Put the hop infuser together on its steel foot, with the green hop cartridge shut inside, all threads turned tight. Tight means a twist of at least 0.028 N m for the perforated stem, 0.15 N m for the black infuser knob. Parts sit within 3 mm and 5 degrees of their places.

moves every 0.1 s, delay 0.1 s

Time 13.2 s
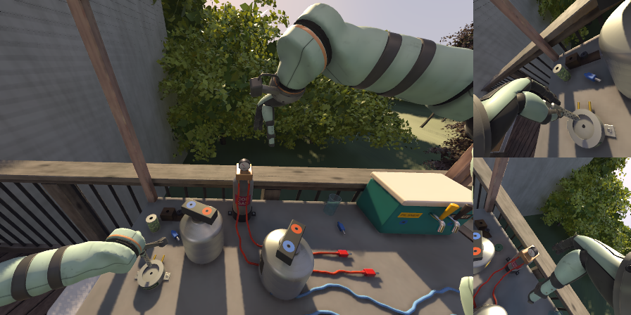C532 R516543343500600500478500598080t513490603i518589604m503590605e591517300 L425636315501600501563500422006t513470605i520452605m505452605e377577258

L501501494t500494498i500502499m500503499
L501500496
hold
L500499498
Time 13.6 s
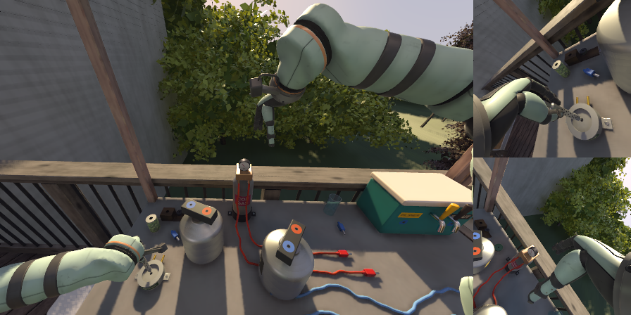C532 R516544343500600500478500598080t513490603i518589604m503590605e591517300 L425637313501600500563500422006t513470605i520452605m505452606e377578257

hold
hold
hold
hold
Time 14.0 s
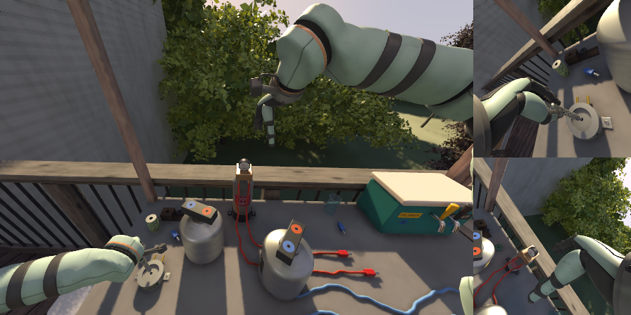C532 R516543343500600500478500598080t513490603i518589604m503590605e591517300 L425637313501600500563500422006t513470605i520452605m505452606e377578257

hold
hold
L501502499501500502500
L502505498501500503500
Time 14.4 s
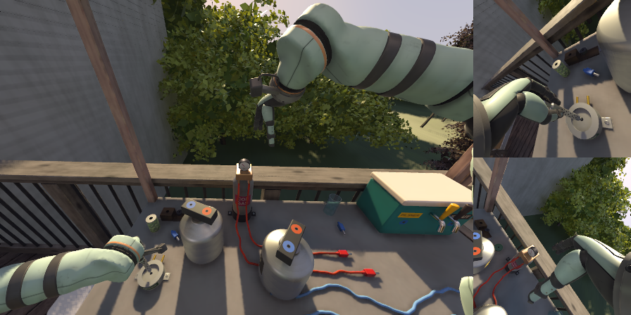C532 R516543343500600500478500598080t513490603i518589604m503590605e591517300 L425638313499600501563501422006t513470605i520451605m505452606e377578257

L502505498501500503500
L502505498502500503500e503503504
L501504498
L500501499
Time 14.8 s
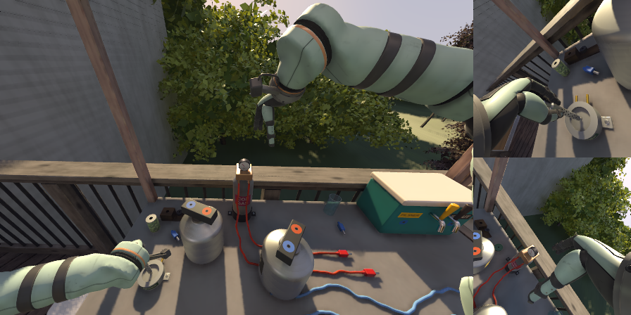C532 R516543343500600500478500598080t513490603i518589604m503590605e591517300 L426641313496600503563505422006t513470605i520451605m505452606e378580259

L500501499
L500502499t499495498
L501501499
hold
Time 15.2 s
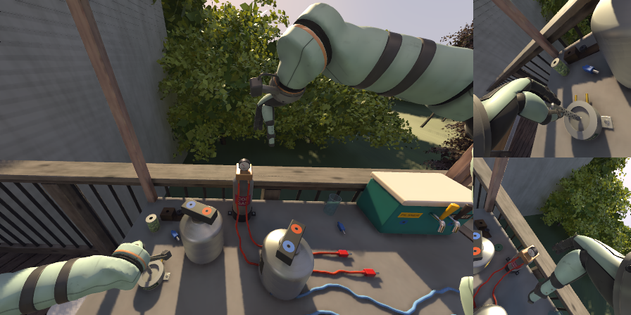C532 R516543343500600500478500598080t513490603i518589604m503590605e591517300 L426642313496600503563505422007t513471604i520452605m505452606e379581259

hold
hold
hold
L500500499
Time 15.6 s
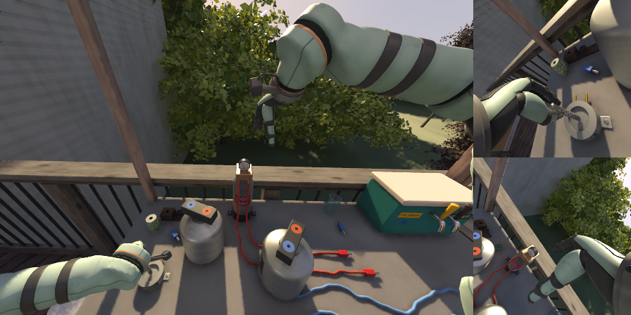C532 R516543343500600500478500598080t513490603i518589604m503590605e591517300 L426642313496600503563505422007t513471604i520452605m505452606e379581259

L500501499t500494499m500504498
L500502499
L500502499500503500500t500493498i499503499
L500501499500522500500
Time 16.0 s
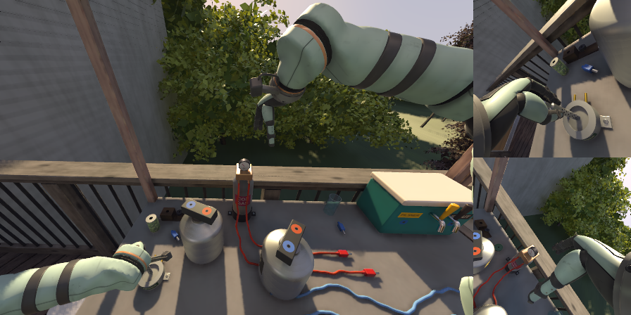C532 R516543343500600500478500598080t513490603i518589604m503590605e591517300 L425643313496600503561505421006t513471605i520452605m505453605e378581258

L500500498500543500500
L499500498500552500500t500492497m500504498e478469472
L499500498500554499500
L499500498499555499500t500492498
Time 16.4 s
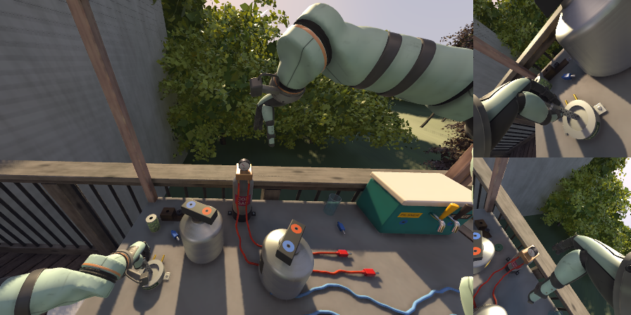C532 R516543343500600500478500598080t513490603i518589604m503590605e591517300 L426643313498600504495504400006t513470604i520452605m505452605e370570248

L500500498499553499500i499503499m500505498
L500499498500542499500e505462515
L501499498501531499500
L502500498501526499500
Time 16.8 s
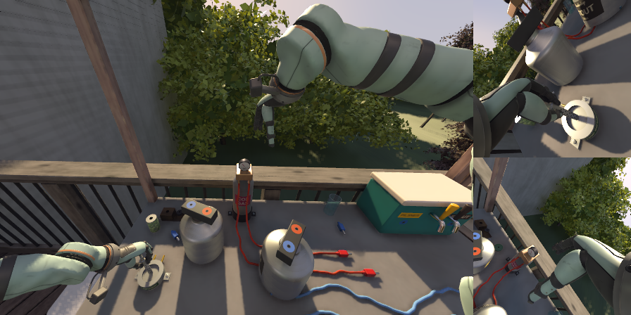C532 R516544343500600500478500598080t513490603i518589604m503590605e592517300 L426644313502600504436504423006t512470604i519452605m505452605e372554252

Re499501501 L501500500501524499500e541448554
L499498501501527501500e547458552
L499498501500534502500e537479537
L499499500499539501500e526499527
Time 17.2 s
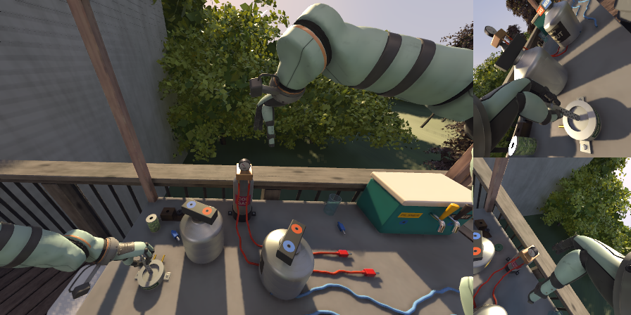C532 R516543343500600500478500598080t513490603i518589604m503590605e591517300 L425643313504600506413506451006t513471605i519452605m505452605e384539268

L499499499499546501500e522508524
Re499501502 L500499499499551501500e516517519
L500499499499554501500e512524516
L500499499499554501500e512529516
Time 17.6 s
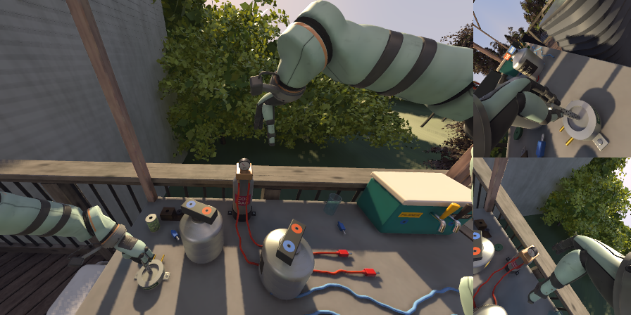C532 R516543343500600500478500598080t513490603i518589604m503590605e592517300 L425643313506600501405505530006t513471605i519452605m505452605e394543278

L500499500500553501500e514528515
L500499500500553501500e519524516
L500499499500554501500
L500499500500554501500e531506518
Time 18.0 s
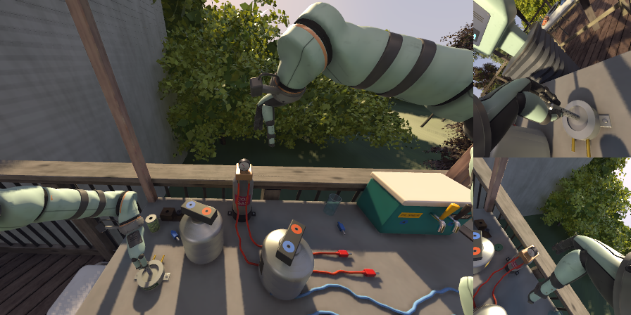C532 R516543343500600500478500598080t513490603i518589604m503590605e591517300 L425644313504600497448505585006t513470605i519452605m505452605e398551283

L501499500500553500500
L500499499500553500500
L500499499500553501500e522492508
L500499499501553501500
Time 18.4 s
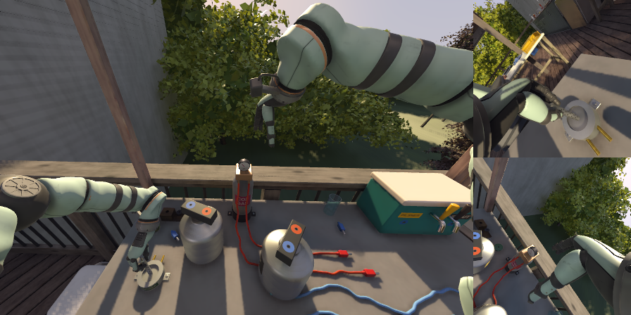C532 R516544343500600500478500598080t513490603i518589604m503590605e591517300 L425644313500600495536505593006t512471605i519452605m505452605e413550290

L500499499501553500500
L500499499500553500500
L500499499500553501500e508485500
L500498499500553500500
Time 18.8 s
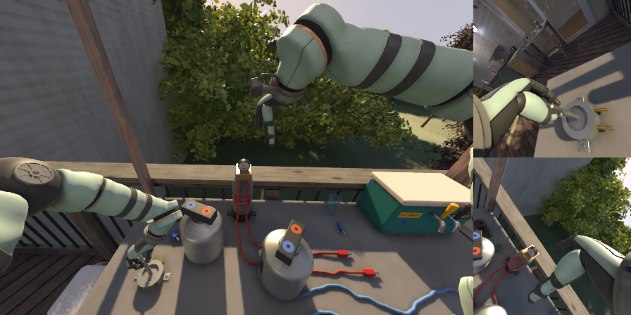C532 R516543343500600500478500598080t513490603i518589604m503590605e591517300 L425644313496600497592505538006t512471605i519452605m505452605e418543292

L500498498500553500500e496487496
L500499498500550500500
L500499498500532500500
L500498499500512500500
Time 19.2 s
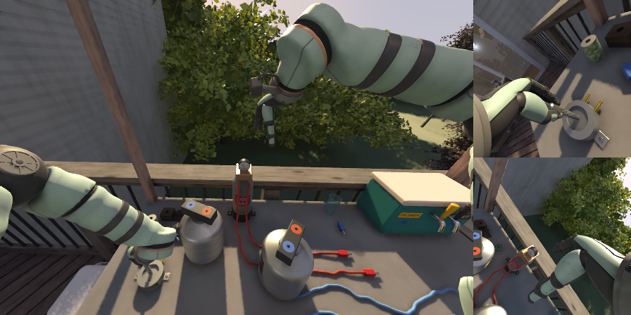C532 R516543343500600500478500598080t513490603i518589604m503590605e591517300 L426644313495600499596505474006t513471605i519452605m505452605e418538290

Lt501493498i500502500
Lt501494498m500504498
hold
hold
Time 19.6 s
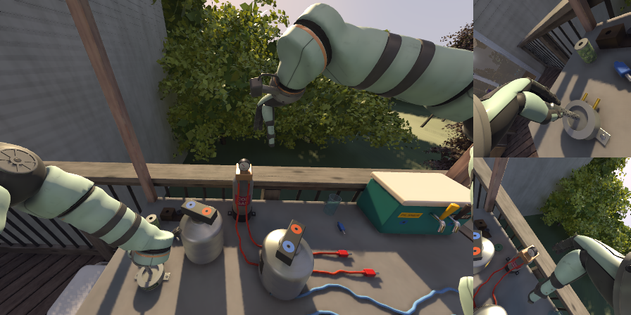C532 R516544343500600500478500598080t513490603i518589604m503590605e591517300 L426644313495600499595505469006t513471605i520452605m505452605e418537290

L499499499501500498500t500496499i500501500m500503499
L498499498501500497500t500499500i500500499m500501500
L498498498500499497500t500501500i500499500m500499500
L499499498500494497500t500501500i500498500m500498500
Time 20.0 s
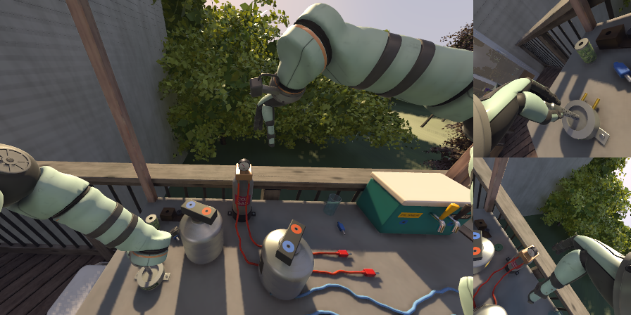C532 R516544343500600500478500598080t513490603i518589604m503590605e591517300 L425643313498600500595502470008t513472605i520451605m505452606e416537289

L499499499501476498500t500502500i500497501m500497500
L499499499501457500500t500502500i500497500m500497500
L500499498500449500500t500505500i500495500m500495500
L501499499500447499500
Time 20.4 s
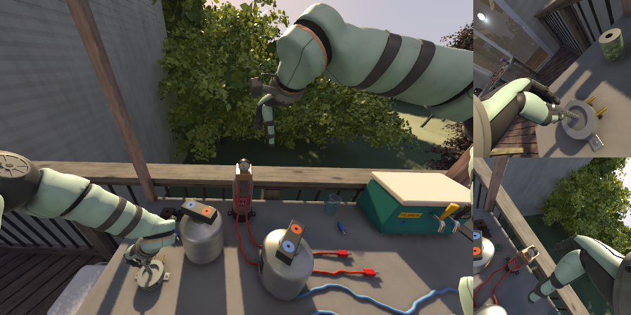C532 R516543343500600500478500598080t513490603i518589604m503590605e591517300 L425644313499600501599500514014t513474605i520448606m505449606e415540290

L500499499500447499500t500502500
L500499499500447500500
L500498499500447500500
L500499498500448500500t500499500
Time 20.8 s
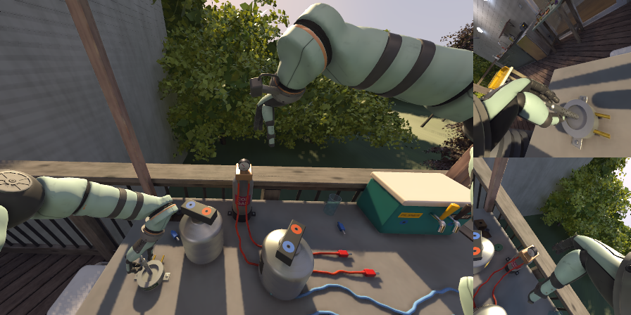C532 R516544343500600500478500598080t513490603i518589604m503590605e591517300 L426643313499600500549500587020t513477605i520445606m505445606e409550289

L499499498500448499500
L499499499500447499500
L499499499500447500500
L499499499500448500500
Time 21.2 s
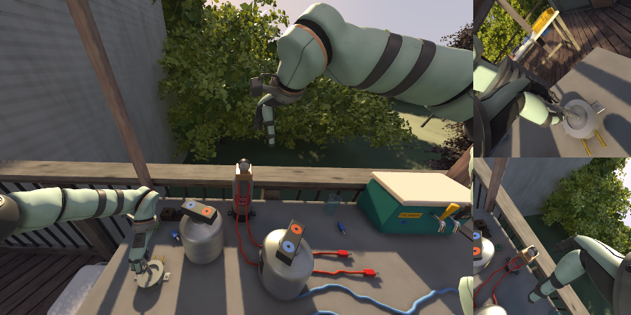C532 R516543343500600500478500598080t513490603i518589604m503590605e591517300 L426643313500600500480500598019t513476605i520445606m505445606e401556285

L500499499501448500500
L500499499501447500500
L500499499501447499500
L500499499501447499500
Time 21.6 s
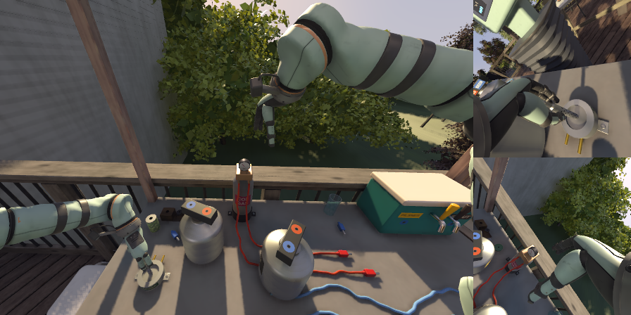C532 R516543343500600500478500598080t513490603i518589604m503590605e592517300 L426644313499600499410500545019t513476605i520445606m505445606e383560270

L500499498501447500500
L500498498501448500500
L501498499501449500500
R501499499 L502499499501450500500e498470494
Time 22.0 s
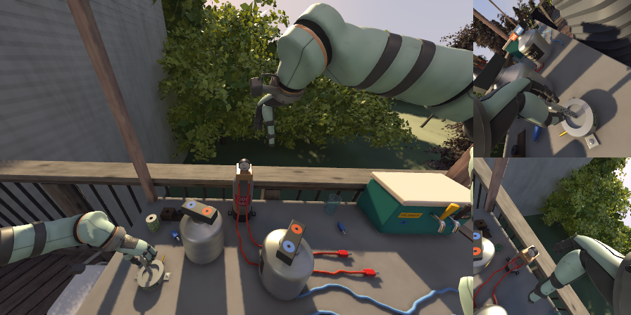C532 R516543343500600500478500598080t513490603i518589604m503590605e592517300 L425644313499600499403499476019t513476605i520445606m505445606e376559259

L504499499501456499500
L505497498501464498500
L503496499501468499500e540455537
L498496501501465501500e527477522
